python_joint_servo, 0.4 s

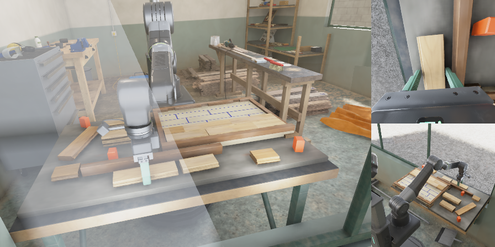R joints 8 66 41 0 73 -99, 748 -167 825, 0 0 -100, -100 -1 0, 63. Torso joints 400. Base. Camera 1297 -157 1226, -88 18 -43, 22 97 -5
arm.servo_j([0.145, 1.147, 0.716, -0.003, 1.273, -1.729])
arm.gripper.move(0.063)
torso.move(0.400)
base.move(0.000, 0.000, 0.000)

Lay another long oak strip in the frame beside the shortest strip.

arm.servo_j([0.146, 1.150, 0.719, -0.002, 1.269, -1.730])
arm.gripper.move(0.023)
